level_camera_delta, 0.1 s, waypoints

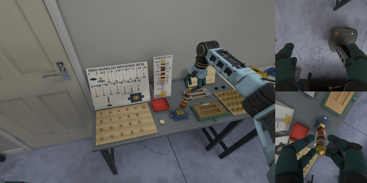R 307 476 517, 1 100 0, 65 -1 -76, 26, tips 19 -21 131, 19 21 131, -19 19 133, -19 -18 133. L -402 514 37, 0 100 0, 98 0 21, 112, tips 19 66 131, 19 -66 131, -19 -66 131, -19 66 131. Base. Head -12 45. Camera 1523, 0 71 71, 100 0 0

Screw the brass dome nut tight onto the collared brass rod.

R499501501500499501501t500499500i500500500m500501500r500501500 L501500500 B500500500 E502500
